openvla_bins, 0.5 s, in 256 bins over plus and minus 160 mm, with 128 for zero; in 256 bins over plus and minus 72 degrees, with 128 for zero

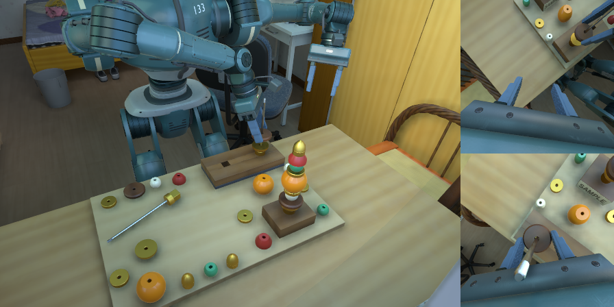R 83 -60 887, 33 79 51, -25 59 -76, 54. L 266 -187 940, -17 95 26, -91 -25 32, 60. Base. Camera 1404, 0 -79 -62

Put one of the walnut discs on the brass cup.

128 143 140 128 128 128 101 128 128 128 128 128 128 138 128 128 128
